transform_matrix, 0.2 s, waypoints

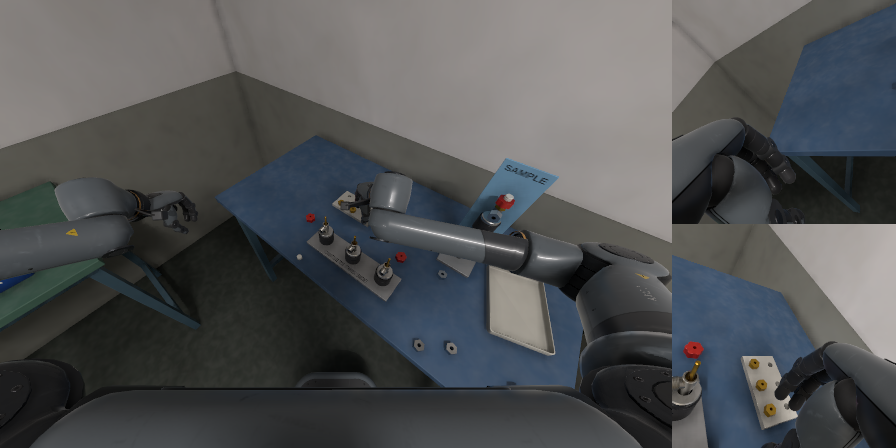R 558 -79 200, 5 3 -100, 100 7 5, 43, tips 17 17 123, 26 76 125, 6 76 125, -13 40 66. L 498 401 223, 1 0 -100, -100 0 -1, 24, tips 17 -26 123, 25 -67 125, 6 -67 125, -13 -40 67. Base. Head 0 52. Camera 124 0 695, 62 0 -79, 0 -100 0
right matrix: -0.072 0.996 0.052 0.558 0.997 0.070 0.028 -0.079 0.024 0.054 -0.998 0.200; gripper: 0.043; thumb: 0.017 0.017 0.123; index: 0.026 0.076 0.125; middle: 0.006 0.076 0.125; ring: -0.013 0.040 0.066
left matrix: 0.004 -1.000 0.009 0.498 -1.000 -0.004 -0.004 0.401 0.004 -0.009 -1.000 0.223; gripper: 0.024; thumb: 0.017 -0.026 0.123; index: 0.025 -0.067 0.125; middle: 0.006 -0.067 0.125; ring: -0.013 -0.040 0.067
base: 0.000 0.000 0.000
head: 0.000 0.907

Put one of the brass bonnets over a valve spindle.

right matrix: 0.033 0.999 0.028 0.611 0.999 -0.034 0.015 -0.102 0.016 0.027 -1.000 0.202; thumb: 0.017 0.016 0.123
left matrix: 0.004 -1.000 0.008 0.499 -1.000 -0.004 -0.005 0.401 0.005 -0.008 -1.000 0.222; gripper: 0.025; thumb: 0.017 -0.027 0.123
